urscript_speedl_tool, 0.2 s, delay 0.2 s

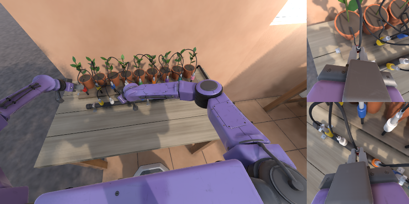R -208 578 442, -50 76 41, 64 0 77, 12. L -494 547 513, 20 76 62, 95 1 -32, 12. Base. Camera 658, 0 82 58, 100 0 0

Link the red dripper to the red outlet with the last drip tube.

speedl(in_tool([-0.003, 0.000, 0.003, 0.00, 0.00, 0.00]), a=5) # right
rq_move(255) # right
speedl(in_tool([-0.002, 0.000, 0.002, 0.00, 0.00, 0.00]), a=5) # left
rq_move(255) # left
set_base([0.000, 0.000, 0.00])
